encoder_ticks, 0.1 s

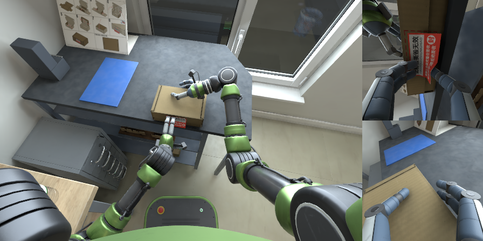R joints -4 21 87 72 -103 43, 627 13 909, 43 71 -56, 80 -58 -12, 55, tips 0 -36 145, 12 35 146, -12 35 146. L joints -39 -21 124 -24 -71 31, 476 47 864, 98 -12 -17, -16 9 -98, 23, tips 0 20 145, 12 -19 146, -12 -20 147. Torso joints 552. Base. Head 0 60. Camera 98 0 1541, 50 0 -87, 0 -100 0
2004,2289,3033,2872,876,2539,55,0,-36,145,12,35,146,-12,35,146,1603,1809,3463,1776,1244,2403,23,0,20,145,12,-19,146,-12,-20,147,552,0,0,2048,2048,2731

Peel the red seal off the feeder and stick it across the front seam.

1999,2282,3039,2860,877,2541,52,0,-40,146,12,35,147,-12,23,144,1598,1794,3445,1746,1306,2428,15,0,14,143,12,-16,145,-12,-16,146,552,0,0,2048,2047,2731
